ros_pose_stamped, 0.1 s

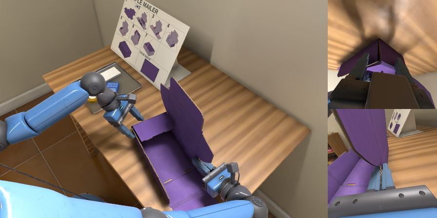R 527 -173 54, 6 98 -21, 100 -6 -1, 6. L 443 62 73, 31 -39 -86, 88 45 12, 66. Base. Camera 203 -388 774, 41 49 -77, 76 -64 0
right_pose: {position: {x: 0.5273, y: -0.1728, z: 0.0537}, orientation: {x: -0.568, y: -0.530, z: -0.457, w: 0.433}}
right_gripper: {position: 0.0063}
left_pose: {position: {x: 0.4427, y: 0.0620, z: 0.0734}, orientation: {x: 0.517, y: 0.815, z: -0.084, w: 0.246}}
left_gripper: {position: 0.0665}
base: {forward: 0.0000, left: 0.0000, turn_left: 0.000}

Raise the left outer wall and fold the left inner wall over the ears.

right_pose: {position: {x: 0.5268, y: -0.1699, z: 0.0525}, orientation: {x: -0.567, y: -0.535, z: -0.450, w: 0.436}}
right_gripper: {position: 0.0000}
left_pose: {position: {x: 0.4448, y: 0.0538, z: 0.0696}, orientation: {x: 0.595, y: 0.782, z: -0.042, w: 0.184}}
left_gripper: {position: 0.0633}
base: {forward: 0.0000, left: 0.0001, turn_left: 0.000}
